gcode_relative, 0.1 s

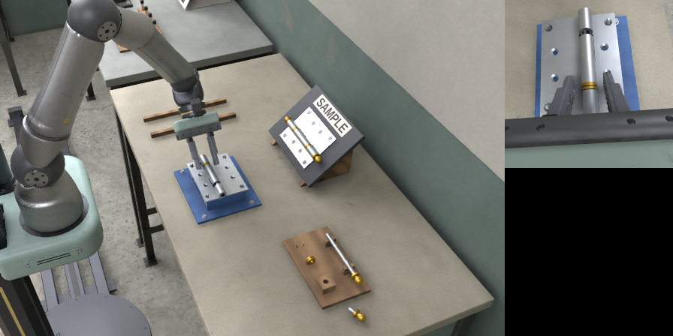R 431 -27 64, 2 -66 -75, -100 -2 0, 36. Base. Camera 133 -1073 1037, 28 68 -68, 93 -37 1

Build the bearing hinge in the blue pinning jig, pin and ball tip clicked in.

G91 G1 X0.6 Y-1.3 Z6.9
